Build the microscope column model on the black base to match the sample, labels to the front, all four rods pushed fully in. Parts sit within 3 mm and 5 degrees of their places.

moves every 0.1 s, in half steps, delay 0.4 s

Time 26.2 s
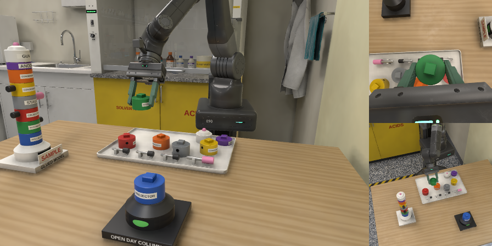C516 R467543443485582445403500526055e522423515

R510486453498522500500
R508484449498524500500
R510484441498528500500
R511484431498532500500
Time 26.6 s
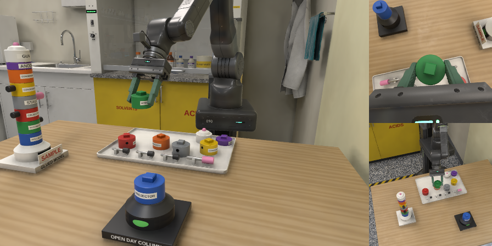C516 R469540431475582449409499542055e526424509

R514486425500534500500
R514486423500534500500
R512488423498534502500
R512490423498536502500
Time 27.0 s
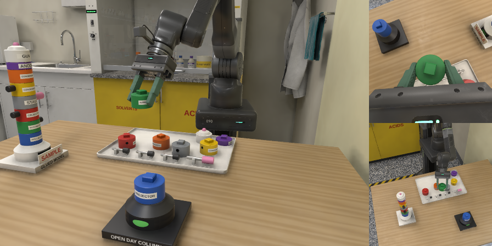C516 R471537419466582454419500559055e529427503

R514494423500536500500
R517498422500536500500
R517502422498534500500
R516504424498534500500
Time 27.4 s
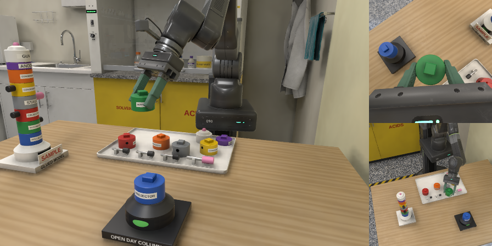C516 R474534402455582464437499578055e531434490

R514510425500534500500
R514518423500534502500
R514532427498532502500
R515548433498528500500
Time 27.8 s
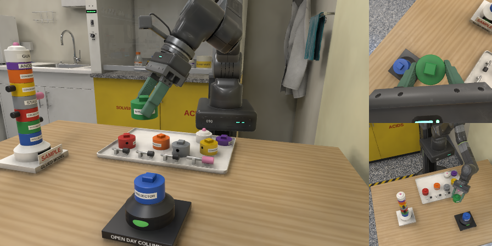C516 R477534384447582478461500592055e534446475

R510556451500522500500
R506558475500512502500
R503542492
R500514500498500500500
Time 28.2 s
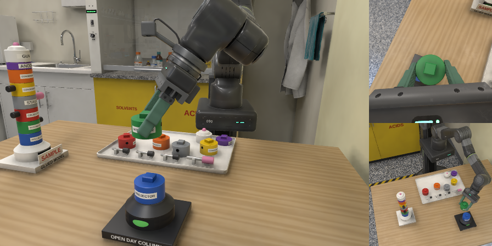C516 R480539367443582493486499599055e537469457

R500500502
hold
hold
hold
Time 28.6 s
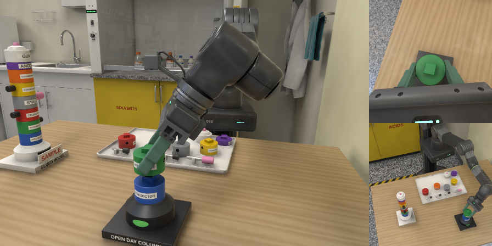C516 R482552360442582499497499600055e538488448

hold
R501496504
hold
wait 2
R499502504500500502500
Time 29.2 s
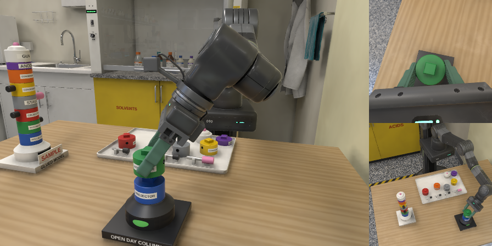C516 R482552360443582499497500600055e537489448

R497504504
R500510502
R500516502
R502518502
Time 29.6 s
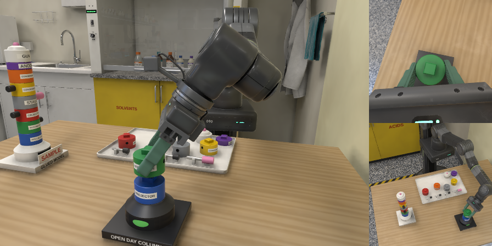C516 R482552360443582499497500600055e537488448

R502516502
hold
hold
R500502502
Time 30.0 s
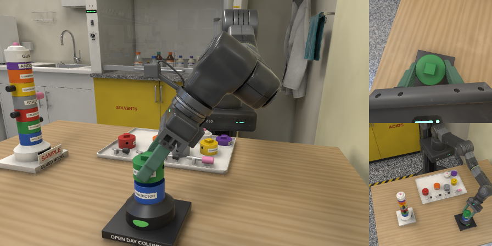C516 R481555360442582499497500600055e537489448

hold
R500502502500500500513
hold
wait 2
R501492504
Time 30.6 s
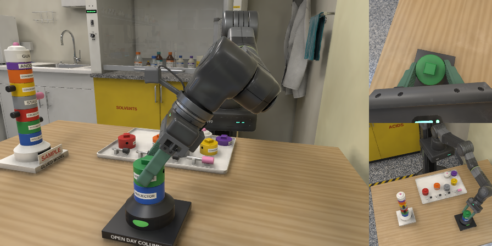C516 R482556360442582499497500600055e537490448

R508470503
R514448502
R516440503
R515450505
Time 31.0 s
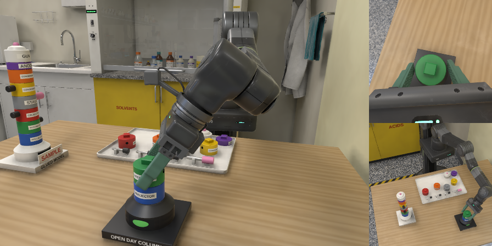C516 R481557360442582499497499600068e537490448

R510470504
hold
R500498502
hold
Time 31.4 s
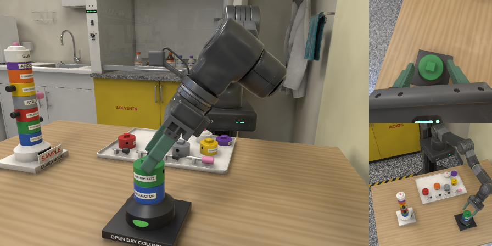C516 R484548360442582499497500600068e539486449

R499498508500500500460
R499496532498502500460
R497494558496504497460
R497500585495508491460
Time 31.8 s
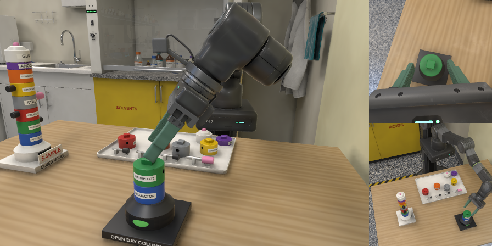C516 R485544360442582499497500600068e539485449

R496512599496512487480
R496518603496512487500
R498524601494512489500
R496526601494512489500
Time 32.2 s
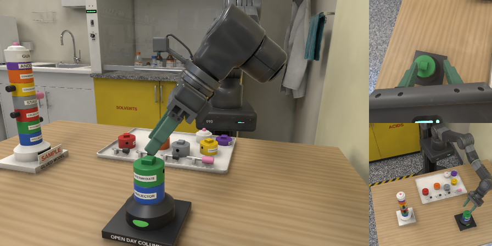C516 R485544366443582498498501600042e539474454

R496526601494512487500
R496528601494512487500
R496530599494512489500
R495534596494512489500
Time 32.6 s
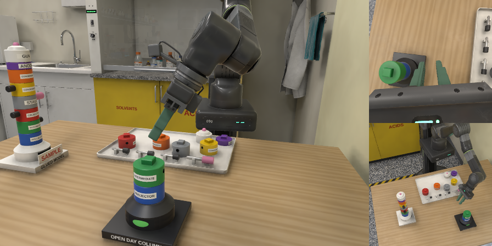C516 R483548388450587499507505600022e537455466

R493536594492510489500
R493542592491510491500
R492546586493510491500
R488550559497506493500
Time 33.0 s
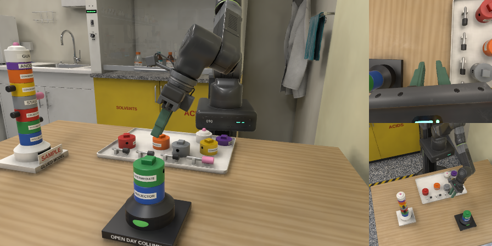C516 R482555410458591499517509598022e534444477

R489546531498502498500
R494528511
hold
R502498502
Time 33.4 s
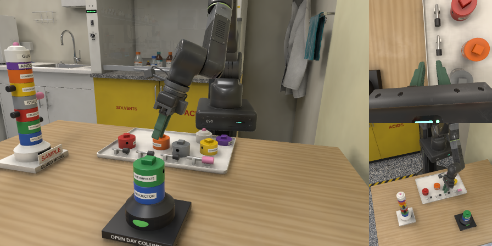C516 R481564430465594496525513596022e529439484

hold
R500502500
R494518499
R488534498
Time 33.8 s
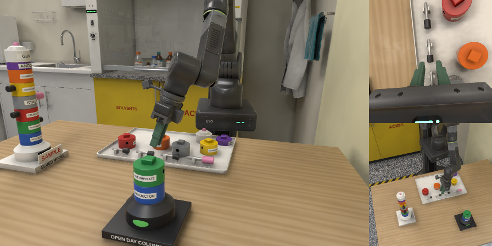C516 R479571434466594496526514595022e527441482

R488536500
R492526501498502500500
R496512501
R500502502500500500500
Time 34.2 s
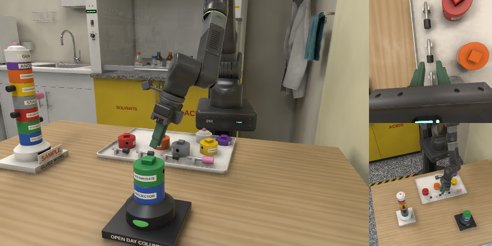C516 R478573433466594496527514595022e526443480

hold
hold
R502498502500500500477
hold
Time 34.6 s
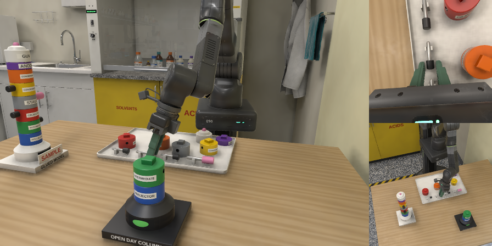C516 R476579433466594496527514595022e523447477

hold
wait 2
R500500500
R500490500
R502476502
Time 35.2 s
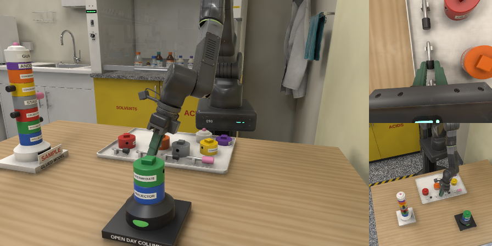C516 R476579433467594496527514595014e523447477

R510462489498500500500
R520452465494500501500
R528450438489500504500
R536456417485500506500
R542462405481498505500
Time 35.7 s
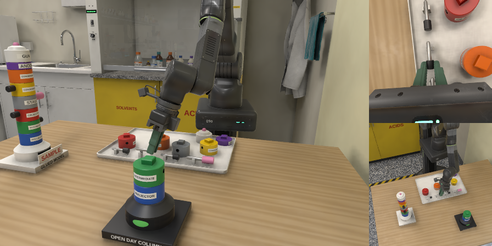C516 R476576433467594496527514595014e524445478

R543468399479498505500
R541472399479500507500
R541474399479500507500
R543474398477498506500
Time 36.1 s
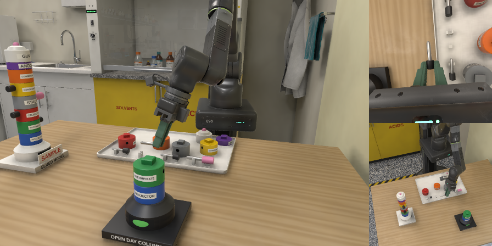C516 R483566417464592487526523594014e530443479

R543476398477498506500
R541476399479500505500
R539480399479500505500
R539482397479498507500
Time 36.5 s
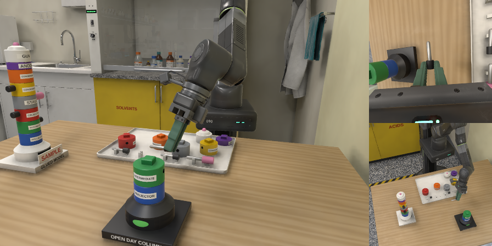C516 R492560394460587473525539589014e536446475

R537484397479498507500
R526488411483498505500
R508498438489500502500
R495504467
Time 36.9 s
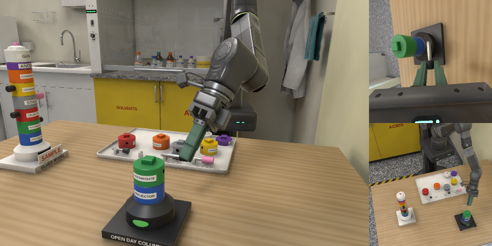C516 R501555371456580459523554581014e542452468

hold
R498498502
hold
hold
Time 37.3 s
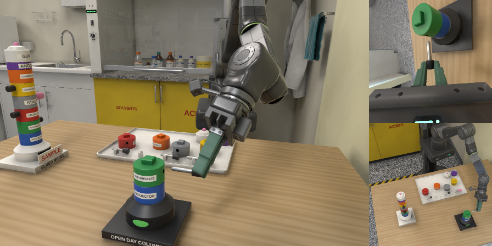C516 R506554354454574451521562576014e545462460

R495500503498500500509
R491498505
R487498506
R485498506
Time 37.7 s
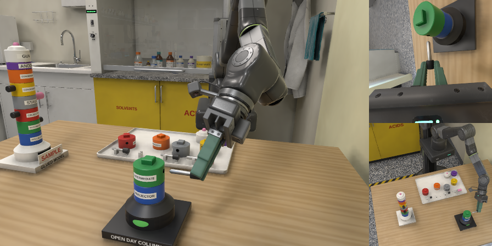C516 R505554353454574451521562575014e545464459

R485498506500498500509
R483498507
R474498510500500500509
R468498511
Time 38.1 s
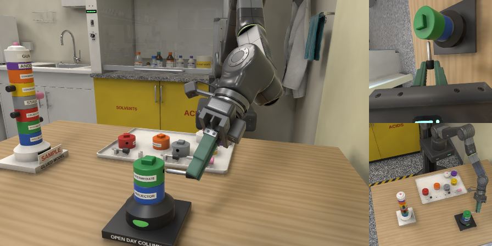C516 R503554354454574450521563575015e544463460

R472498510
R476498508
R481498507
R487498506
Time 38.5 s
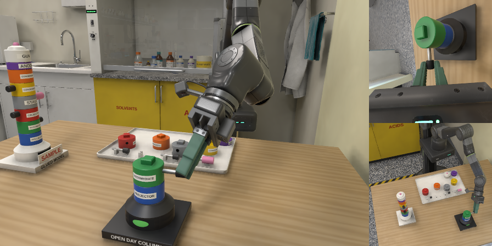C516 R498555355455574450520563575015e541463460

hold
hold
R498498502500502502516
hold
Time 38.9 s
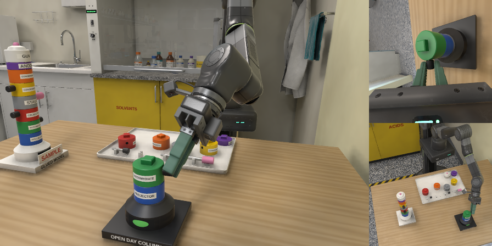C516 R493555357455574450520563575015e538462461

R500500502500500500500
hold
hold
hold
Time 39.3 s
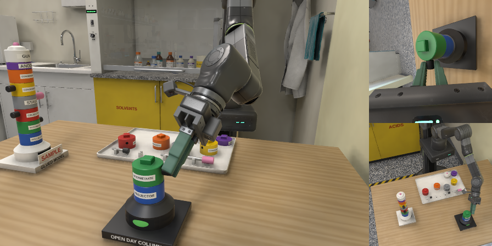C516 R493554357454574450520563575015e538462461

hold
R523498498
R540498492
R532498493
hold
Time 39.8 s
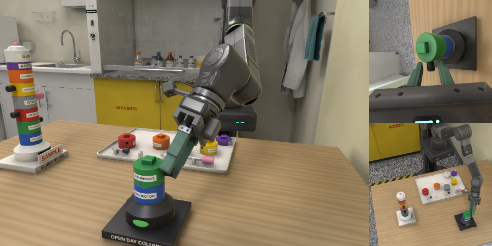C516 R493555357455574450520563575031e538463461

hold
hold
R500498502500500500469
hold
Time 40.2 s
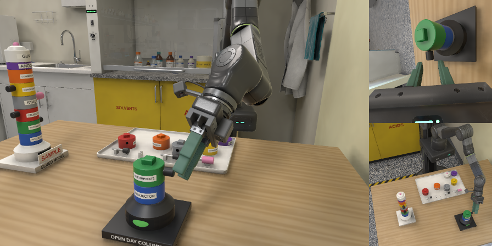C516 R498555355454574450520563575031e541463460

hold
R502498502
hold
hold
R500498502
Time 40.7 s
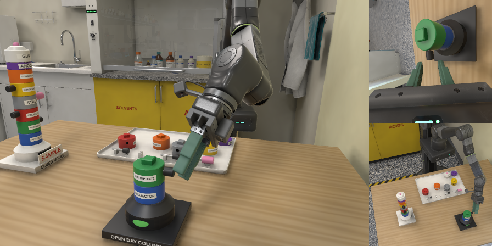C516 R498555355454574450520563575031e541463460

R495498503
R491498505
hold
R497498504
hold
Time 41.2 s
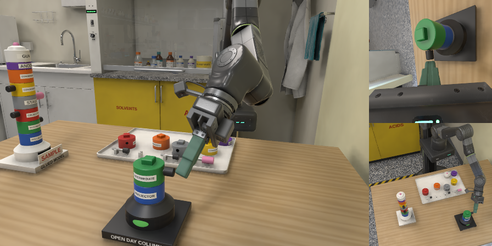C516 R498555355454574450520563575000e541463460

hold
R518490503500500500540
R535478510500498500540
R531464531502492500540
R514458553506486503540
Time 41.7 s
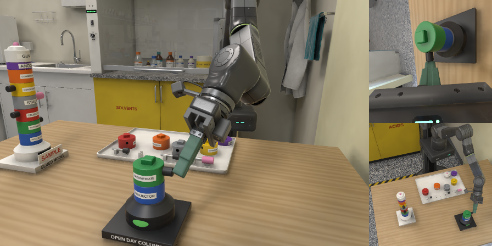C516 R497555356455574450520563575000e540463460

R494464562510476504540
R484478562512468504540
R478488559511466506526
R476492559511466508500
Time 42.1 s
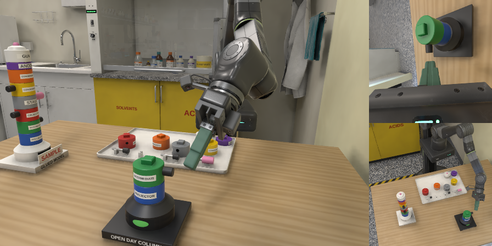C516 R502551358456574450518562576004e543458464

R474494559511466508500
R474496559511468508500
R475498557509466509500
R475498555509466509500
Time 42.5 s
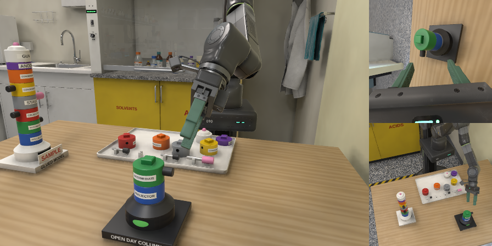C516 R500545372464577447498557582070e539446474

R473498556508466511500
R473500556508466511500
R473500554508466511500
R473502552506464511500
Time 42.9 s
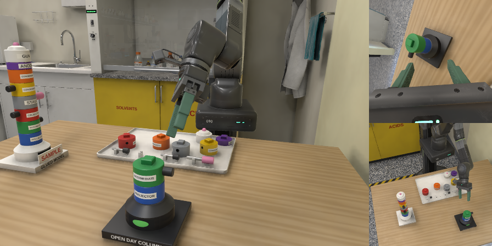C516 R494544384473579444473550582070e535439482

R473502554506464511500
R473502554504464511500
R475502553504464511500
R473504552504464511500
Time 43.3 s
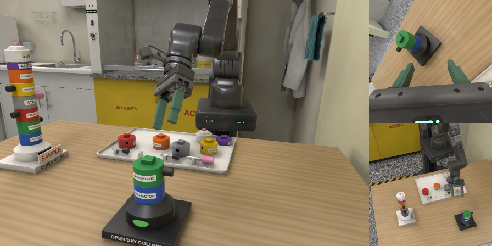C516 R487544396481580443449542575070e531435489

R473504552502464512500
R473504552502464512500
R475506553502464511500
R473508552502466511500
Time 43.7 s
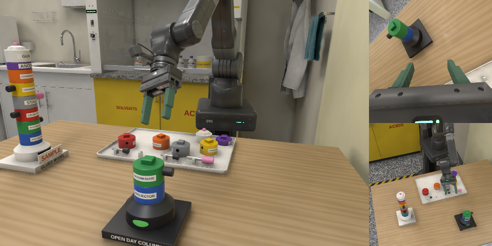C516 R481545408491580441427535559070e525432496

R473508552500466512500
R474508550500464512500
R474508550500464510500
R474510550500464510500
